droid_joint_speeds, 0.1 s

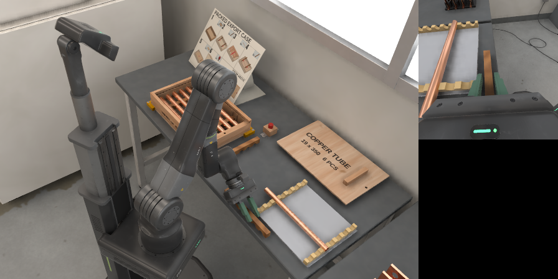R joints -74 40 134 -75 52 -8, 312 200 24, 70 -34 -63, -43 -90 0, 26. Torso joints 428. Base. Camera 545 -618 1225, -32 63 -70, 88 47 3

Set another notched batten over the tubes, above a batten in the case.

[0.00, 0.00, 0.00, 0.00, 0.00, 0.00, 1.00, 0.000, 0.000, 0.000, 0.00]
